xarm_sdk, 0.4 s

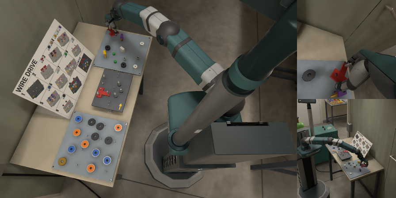R 650 495 935, -10 -4 -99, 80 59 -11, 43, tips 15 6 124, 15 85 125, 6 44 66. Base. Camera -196 330 1827, 39 -5 -92, -2 -100 5
arm.set_servo_cartesian([649.7, 494.8, 934.8, -173.9, -1.6, 126.0])
arm.set_gripper_position(380)
arm.move_thumb(15.3, 6.4, 124.1)
arm.move_index(15.3, 85.1, 124.9)
arm.move_middle(6.2, 43.6, 66.1)
base.move(0.0, 0.0, 0.0)

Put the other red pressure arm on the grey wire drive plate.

arm.set_servo_cartesian([632.8, 491.5, 973.8, -165.6, -7.7, 111.0])
arm.set_gripper_position(252)
arm.move_thumb(15.6, 12.7, 124.1)
arm.move_index(15.8, 77.9, 124.8)
arm.move_middle(6.2, 43.6, 65.9)
base.move(0.1, 0.0, 0.0)
